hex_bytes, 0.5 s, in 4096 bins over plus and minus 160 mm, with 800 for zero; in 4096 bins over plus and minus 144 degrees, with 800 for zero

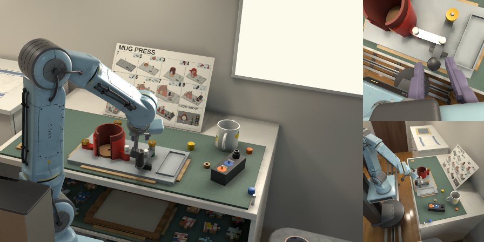R -106 741 1300, -13 82 56, 97 0 24, 32. Base. Camera 1762, 2 46 89, 100 -5 0

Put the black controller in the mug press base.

8008008008008008008FE7F852E800
